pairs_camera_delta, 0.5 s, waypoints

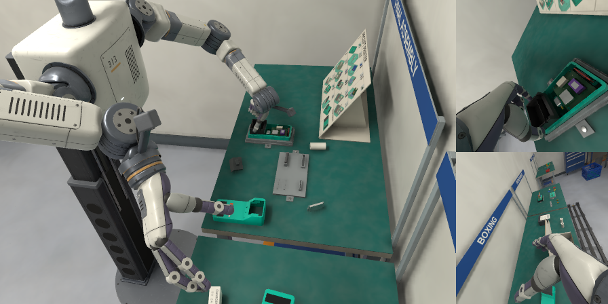R -20 137 533, 86 46 22, -30 81 -50, 96, tips 15 -12 123, 21 106 124, 4 106 125, -13 107 122, -28 104 102. L 116 -115 1437, -26 66 71, -23 67 -71, 41, tips 15 -8 125, 15 -83 125, 6 -45 63, -10 -43 56, -22 -41 51. Camera 961, -9 -73 -68

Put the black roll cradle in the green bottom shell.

R: position x=+0 y=+0 z=+0 | L: position x=+0 y=+9 z=+9 rotation rx=+0.0 ry=+0.0 rz=+0.0 grip=-15 thumb thumb_x=+0 thumb_y=-11 thumb_z=+0 index index_x=+0 index_y=+9 index_z=+0 middle middle_x=+0 middle_y=+0 middle_z=+0 ring ring_x=+0 ring_y=+1 ring_z=+0 little little_x=+0 little_y=+0 little_z=+0
